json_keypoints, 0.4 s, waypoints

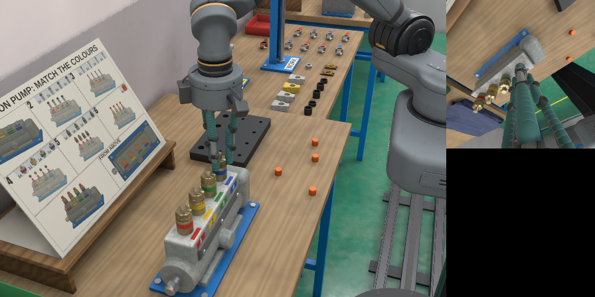R 482 191 939, 0 0 -100, 3 -100 0, 26. Base. Camera 182 950 1512, 30 -78 -56, -94 -34 -3
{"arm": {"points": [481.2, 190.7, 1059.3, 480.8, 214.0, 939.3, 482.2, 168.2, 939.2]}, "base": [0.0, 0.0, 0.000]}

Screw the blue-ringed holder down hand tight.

{"arm": {"points": [481.2, 190.9, 1059.2, 496.1, 203.4, 939.3, 467.0, 178.8, 939.2]}}
